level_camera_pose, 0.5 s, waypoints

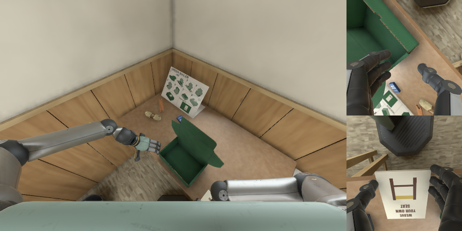R 146 788 -13, -2 100 -1, -70 0 71, 95, tips 0 -59 145, 23 55 147, 0 54 146, -23 54 147. L -120 713 301, 50 86 6, -86 49 16, 49, tips 0 35 145, 23 -33 147, 0 -33 147, -23 -33 147. Base. Head 0 52. Camera 1649, 0 78 62, 100 0 0
R537697247498600499430500571095t500500500i500500500m500500500r500500500 L470678325550586506414549516049t500500500i500500500m500500500r500500500 B500500500 E500500

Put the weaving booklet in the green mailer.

R526684277500600499430501571080t500513501i500494500m500494500r500493501 L470678325550586506414549515049 E500499
